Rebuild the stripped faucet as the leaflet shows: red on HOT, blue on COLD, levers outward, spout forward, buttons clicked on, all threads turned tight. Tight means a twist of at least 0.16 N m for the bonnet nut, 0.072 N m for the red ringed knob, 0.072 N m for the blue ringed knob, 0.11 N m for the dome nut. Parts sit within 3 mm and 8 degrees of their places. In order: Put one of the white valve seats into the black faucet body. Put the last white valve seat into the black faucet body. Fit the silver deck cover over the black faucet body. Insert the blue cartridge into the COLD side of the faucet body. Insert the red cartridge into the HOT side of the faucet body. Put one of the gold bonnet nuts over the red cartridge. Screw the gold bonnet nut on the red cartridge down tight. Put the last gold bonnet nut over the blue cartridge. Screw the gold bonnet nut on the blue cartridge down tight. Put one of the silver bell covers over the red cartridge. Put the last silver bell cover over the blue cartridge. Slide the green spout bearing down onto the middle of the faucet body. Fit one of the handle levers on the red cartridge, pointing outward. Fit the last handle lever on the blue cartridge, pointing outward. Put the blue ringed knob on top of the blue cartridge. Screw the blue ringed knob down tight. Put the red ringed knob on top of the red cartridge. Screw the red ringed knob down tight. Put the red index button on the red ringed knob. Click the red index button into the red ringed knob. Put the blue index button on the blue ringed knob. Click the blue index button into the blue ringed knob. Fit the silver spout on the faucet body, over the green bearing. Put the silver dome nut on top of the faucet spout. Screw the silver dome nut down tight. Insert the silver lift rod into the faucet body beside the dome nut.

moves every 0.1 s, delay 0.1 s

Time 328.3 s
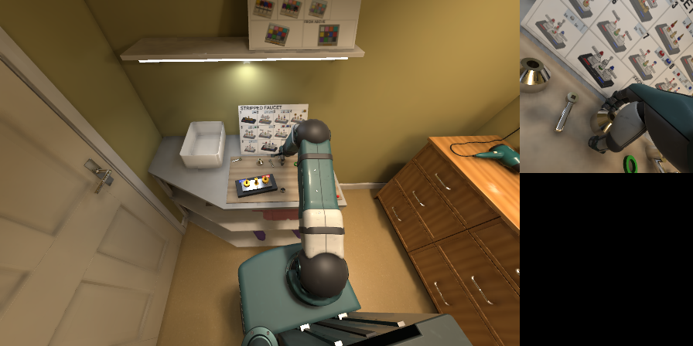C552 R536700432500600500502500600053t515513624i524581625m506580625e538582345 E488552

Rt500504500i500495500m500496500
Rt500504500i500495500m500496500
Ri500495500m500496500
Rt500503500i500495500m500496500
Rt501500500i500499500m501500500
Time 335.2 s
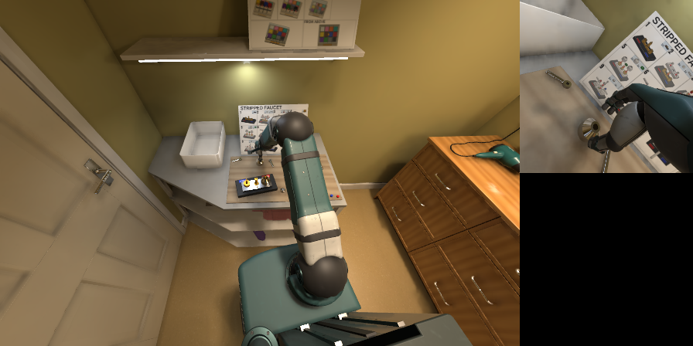C552 R501687427500600500480500598058t515510625i524583625m507583625e523572338 E488552

hold
hold
hold
R501507499
R502514499500501500500
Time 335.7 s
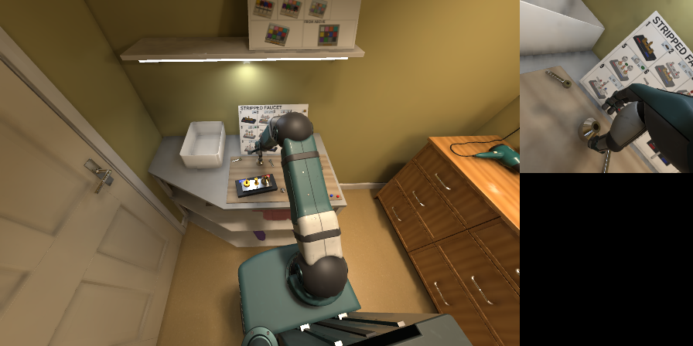C552 R501687427500600500480500598058t515510625i524583625m507583625e522572338 E488552

R502518499
R502518500
R501517500501500500500
R500517500
R500515500
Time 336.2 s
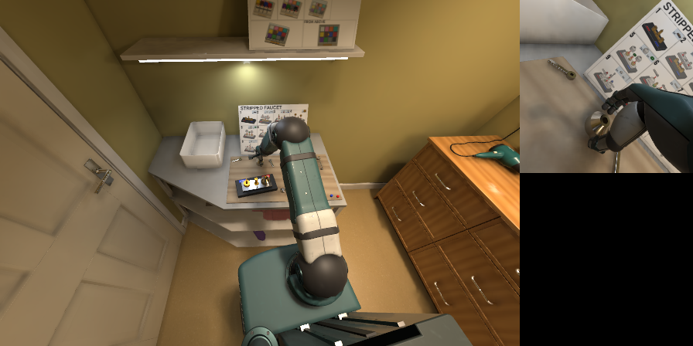C552 R502697427500600501481499598058t515510625i524583625m507583625e522579342 E488552

R500512500
R500507500
hold
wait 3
Rt500506500i500495500m500495500
hold
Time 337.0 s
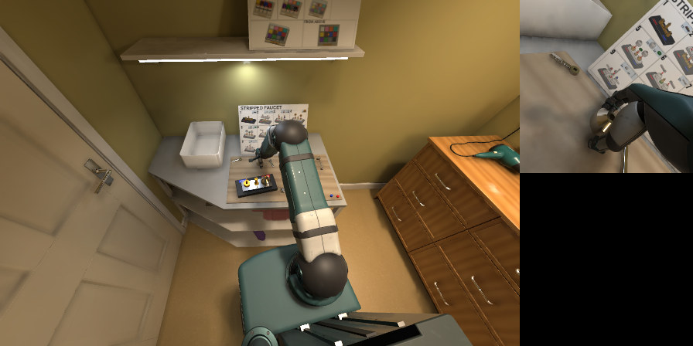C552 R502700427500600501481499598058t515510625i524583625m507583625e522581343 E488552

Rt500506500i500495500m500495500
Rt500504500i500495500m500495500
Rt500504500i500495500m500495500
Rt500504500i500495500m500495500
Rt500505500i500495500m500495500
